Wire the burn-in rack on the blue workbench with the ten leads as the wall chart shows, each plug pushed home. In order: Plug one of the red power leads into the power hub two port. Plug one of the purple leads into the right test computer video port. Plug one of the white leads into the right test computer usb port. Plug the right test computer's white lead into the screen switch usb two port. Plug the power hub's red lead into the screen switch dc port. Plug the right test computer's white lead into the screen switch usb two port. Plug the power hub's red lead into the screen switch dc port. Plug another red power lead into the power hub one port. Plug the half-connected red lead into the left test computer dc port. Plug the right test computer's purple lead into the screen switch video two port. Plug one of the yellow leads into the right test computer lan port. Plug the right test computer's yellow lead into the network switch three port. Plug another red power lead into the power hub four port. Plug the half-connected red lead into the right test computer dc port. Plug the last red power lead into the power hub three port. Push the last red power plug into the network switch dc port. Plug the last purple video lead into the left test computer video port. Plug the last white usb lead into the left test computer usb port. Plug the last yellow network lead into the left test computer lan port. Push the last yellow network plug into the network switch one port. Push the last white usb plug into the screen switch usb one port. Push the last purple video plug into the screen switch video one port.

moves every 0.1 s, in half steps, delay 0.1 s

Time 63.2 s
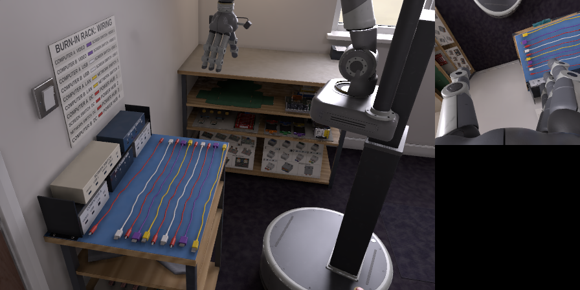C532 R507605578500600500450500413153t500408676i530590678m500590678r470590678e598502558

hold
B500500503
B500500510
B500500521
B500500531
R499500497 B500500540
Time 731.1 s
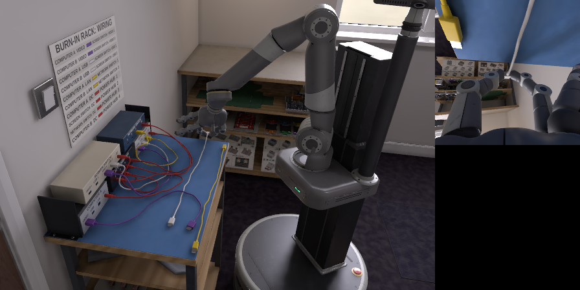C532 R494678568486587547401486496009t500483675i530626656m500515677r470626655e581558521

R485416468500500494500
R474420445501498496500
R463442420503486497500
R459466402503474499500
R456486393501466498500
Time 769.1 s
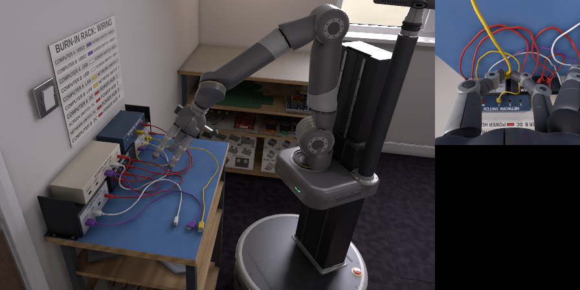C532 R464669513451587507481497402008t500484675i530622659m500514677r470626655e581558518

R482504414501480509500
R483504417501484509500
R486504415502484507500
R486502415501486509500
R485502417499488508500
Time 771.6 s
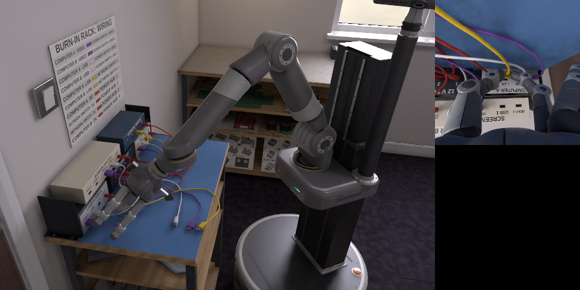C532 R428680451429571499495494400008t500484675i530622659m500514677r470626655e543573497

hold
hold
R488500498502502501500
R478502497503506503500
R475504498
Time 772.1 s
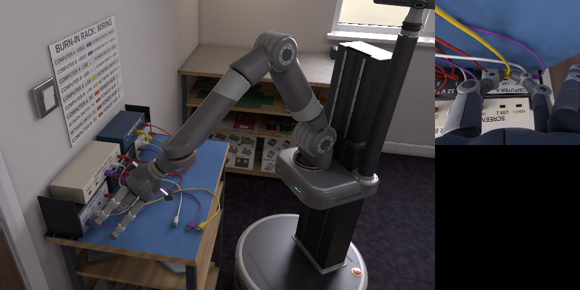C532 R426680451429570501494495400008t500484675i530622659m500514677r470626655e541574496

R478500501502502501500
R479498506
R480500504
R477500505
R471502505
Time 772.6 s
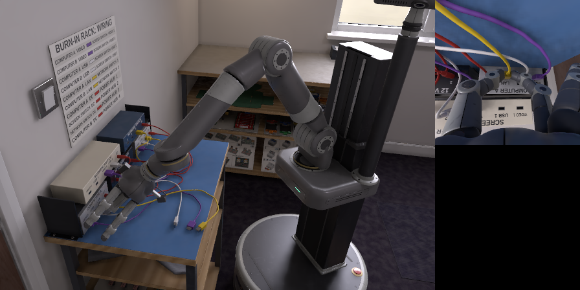C532 R423680451429570503492496400007t500484675i530622659m500515677r470626655e538576495

R464504507
R458504507
R468504508
R478508503
hold
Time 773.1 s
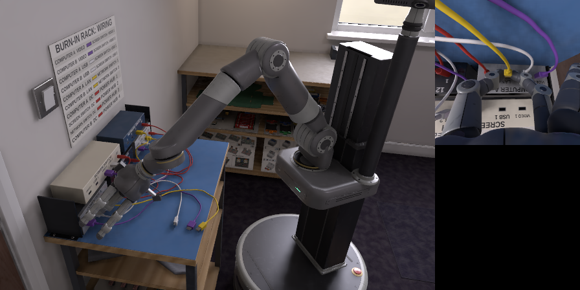C532 R419680452429570502493496400007t500484675i530622659m500514677r470626655e537577496

R482506503
hold
R487506502
R496504501
R507504498
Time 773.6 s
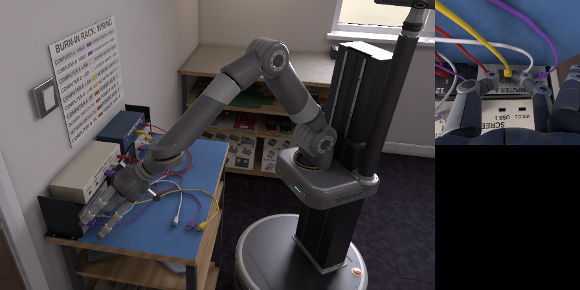C532 R419680452429570502492496400007t500484675i530622659m500514677r470626655e537577495

R516504497
R525502496
R527500494
R524498497
R524498497
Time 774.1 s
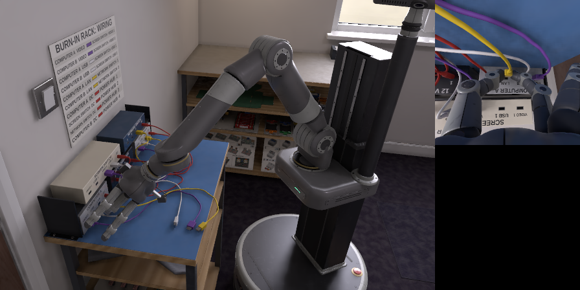C532 R424681451428570503492496400008t500484675i530622659m500515678r470626655e541575495

R520498496
hold
hold
hold
hold
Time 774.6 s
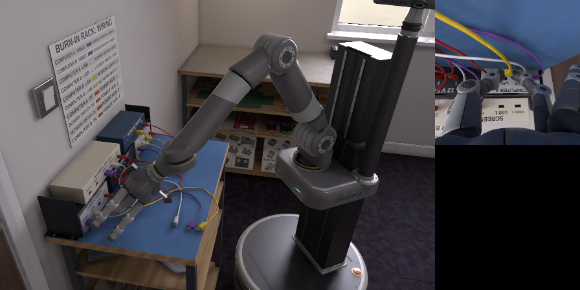C532 R428680450428570503492496400007t500484675i530622659m500515678r470626655e542574495

hold
R515498499
R534492494
R545472492
R547454492
R550444489499496496500
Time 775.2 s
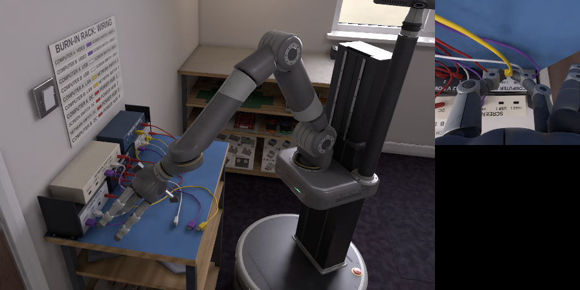C532 R435676449428570503492496400007t500484675i530622659m500515678r470626655e550569497

R549442485499488491500
R540450482501480485500e529480547
R528462480500474481500e507488549
R520468479501472479500e499494542
R519466475501470477500e495498534
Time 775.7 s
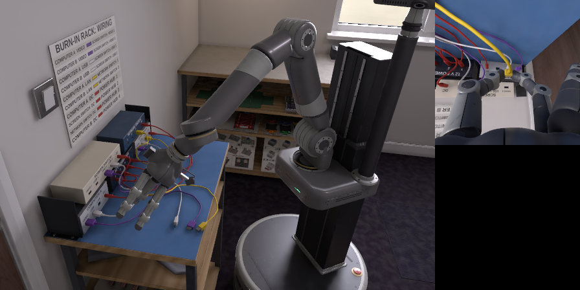C532 R446663444437577492508496400007t500484675i530622659m500515678r470626655e557564508

R520468473501468477500
R520468471504464476500
R523464470504460474500
R528466465506458475500
R529476463507454479500
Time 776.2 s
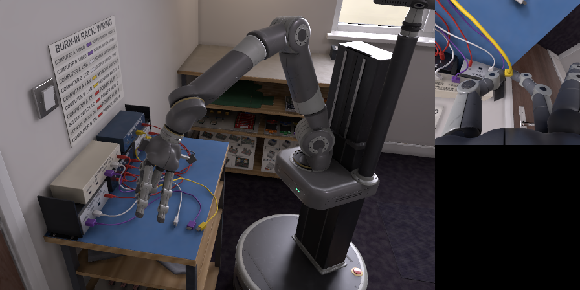C532 R453654436460589478540495408007t500484675i530622659m500515678r470626655e551566514

R530490459505454485500
R530502461501454490500
R532514462497454495500
R533528465496456501500
R533540465491458503500
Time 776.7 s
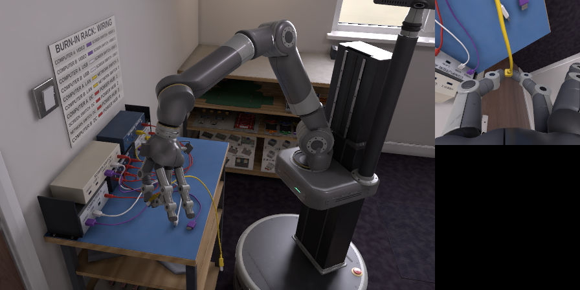C532 R462654425481593468575493434007t500484675i530622659m500515678r470626655e543570517

R532548466486460504500
R529554470484462505500
R527556469481462506500
R527558469479462506500
R527558469480462504500
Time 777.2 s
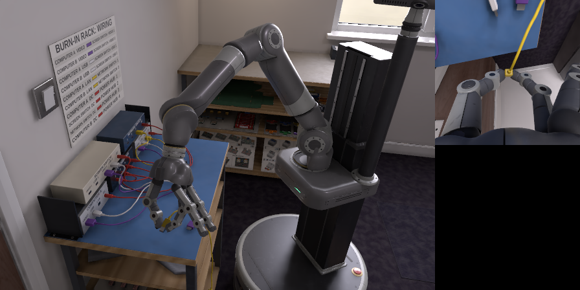C532 R471669415492586450594491468007t500484675i530622659m500515678r470626655e532577525

R523554470482470503500
R515550473489480501500
R505544478494490500500
R499538483
R499530485
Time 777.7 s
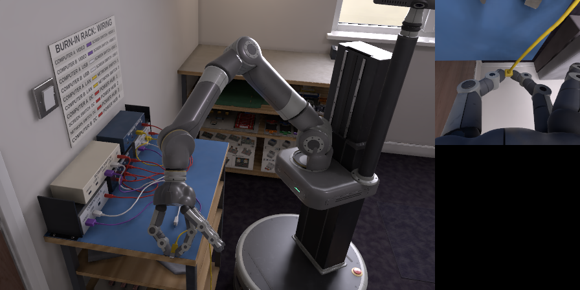C532 R476682408502580440599490489007t500484675i530622659m500515678r470626655e519589528

R498526487
R497520491
R499510496
hold
hold
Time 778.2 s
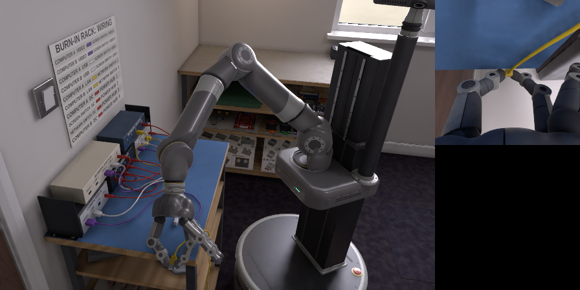C532 R475688405501580440599490489007t500485674i530622659m500515678r470626655e517591526

hold
Rt500518492m500471486
Rt500501500m500499500
Rt500498500m500501500
Rt500497500m500502500
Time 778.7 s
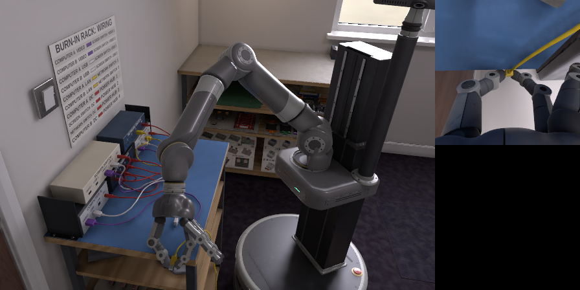C532 R475688405501580440599490489011t500484675i530622659m500517679r470626655e517591526

Rt500496500m500502499
Rt500493500i500501499m500505499
Rt500492500m500506499r500499501
Rt500495501i500502498m500504500
hold
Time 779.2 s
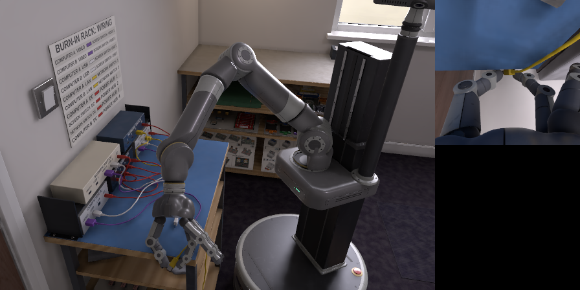C532 R475688405501580440599490489025t500475675i530623658m500524678r470625656e517591526

hold
Ri500501499
hold
hold
R500480500503500499500
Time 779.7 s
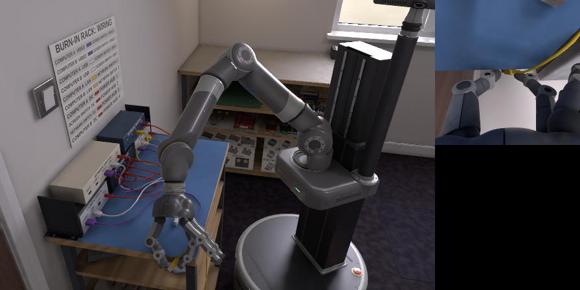C532 R475688405501580440599490489027t500474676i530624657m500524678r470625656e517591526

R500462500508500501500
R501462498523498501500
R501474496537498502500
R500478494548500501500
R501476496552502502500
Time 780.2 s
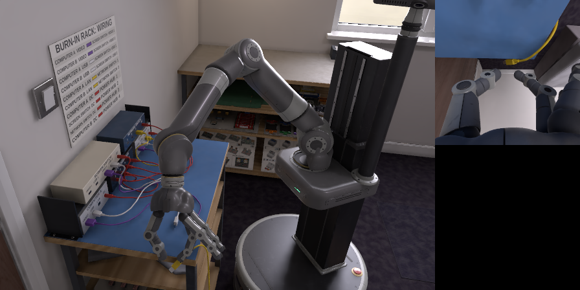C532 R475680406502591458599493488027t500474676i530625657m500524678r470625656e524584511

R501478496550504502500
R499480496547504503500
R499486496537502502500
R501492496527502501500
R500496500
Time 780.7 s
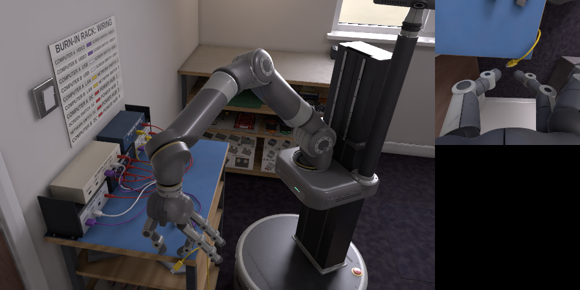C532 R476675405500600496599499485027t500474676i530625657m500524678r470625656e527587489

hold
R500500500502500501500
R500500500
hold
hold
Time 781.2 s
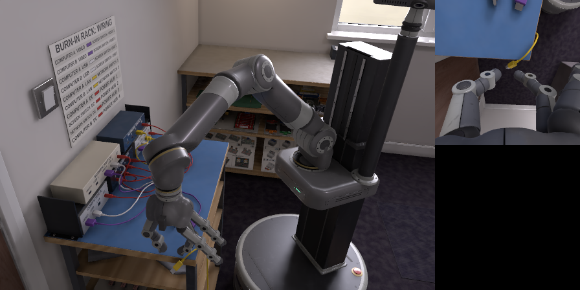C532 R476675405500600500599500484027t500474676i530625657m500524678r470625656e527588488

hold
hold
hold
hold
hold
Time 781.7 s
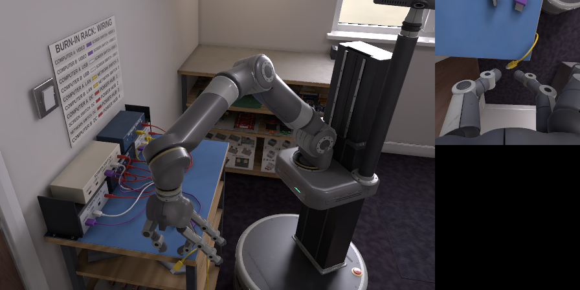C532 R476675405500600500599500484027t500474676i530625657m500524678r470625656e527588488

hold
hold
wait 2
Rt500499500m500501500
Rt500487505m500513504
Rt500464507m500536506
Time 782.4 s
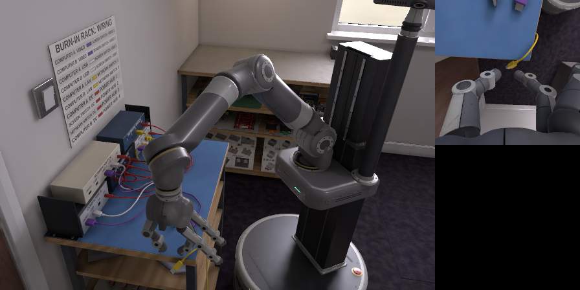C532 R476675405500600500599500484032t500472677i530625657m500527679r470625656e527588488

Rt500449503m500553502
Rt500446496m500552496
hold
Rm500515495
Rt500491497
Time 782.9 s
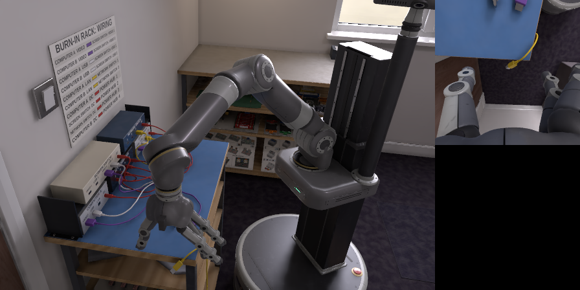C532 R476675405500600500599500484153t500411678i530625657m500589679r470625656e527588488

Rt500496498
R502500501500502500500t500504499m500495500
R502502501500504500500t500511499m500488500
R501502503500506500500m500488500
R503502503501506498500t500509499m500489500
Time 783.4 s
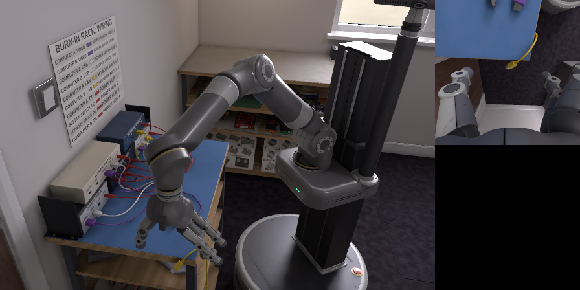C532 R476675406500600500598500481138t500418677i530625657m500579678r470625656e528588488

R505502504501508498500t500507499m500489499
R506502502498510499500t500507500m500489500
R506502502498512499500t500507500m500489500
R508502503499512497500t500507500m500488500
R508504503501512498500t500508500m500488500
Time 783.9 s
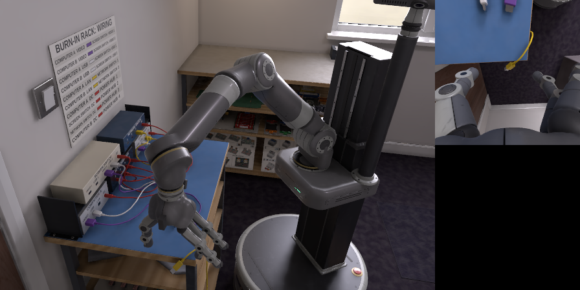C532 R478676406502600499596498471107t500429676i530625657m500560678r470625656e528587489

R507504504501514498500t500508500m500488500
R508504503499516497500t500509500m500488499
R509506505499516497500t500509500m500488494
R509506505499516497500t500509499m500488488
R509504505499516497500t500510500m500487484
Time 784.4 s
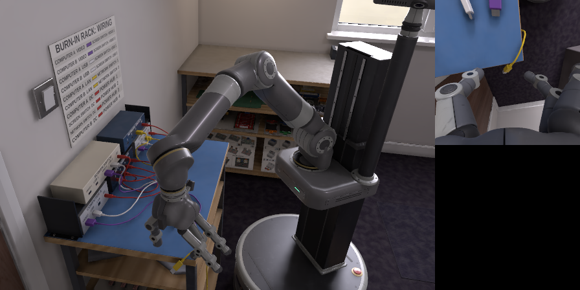C532 R480678407503600498591496458079t500440676i530625657m500542672r470625656e529586490

R509504505499516497500t500510500m500489488
R509504505499516497500t500510499m500490494
R507504504499516497500t500511492m500491498
R507504504499516497500t500512487m500488500
R509506505499516497500t500512484m500495500
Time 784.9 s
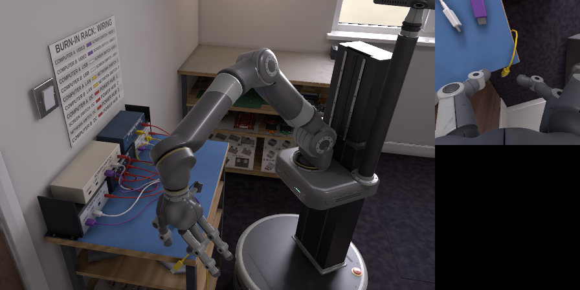C532 R482679408505600497583494444045t500457670i530625657m500525660r470625656e530584491

R509506505499516497500t500511488m500495500
R509504503498516499500t500509494m500497500
R509504503498514499500t500507498e500496513
R508502503499512497500t500505500e498498512
R505504504499512497500t500505501
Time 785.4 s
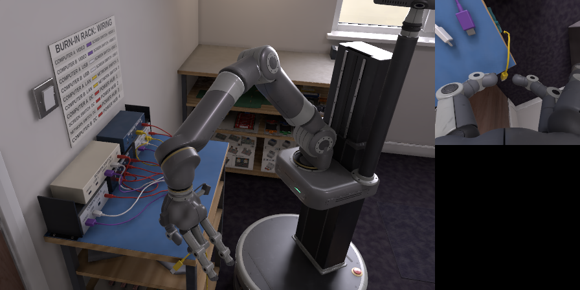C532 R484680409506600494573491432025t500471658i530625657m500519660r470625656e531583493

R507504504498512499500t500506501
R505502504498510499500t500506500
R503500503498508499500t500505500
R504502501499506497500t500501499i500499501m500497499r500499501
R504502499501504498500i500501500m500500499r500500501
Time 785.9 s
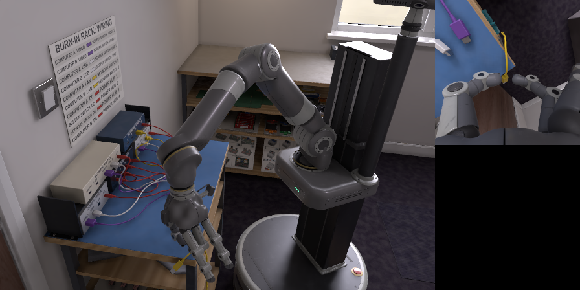C532 R486681410507599492567490426018t500477658i530624657m500518660r470625657e532581495

R502502501500504500500t500502500
R504500501500504500500m500501500
hold
hold
hold
hold
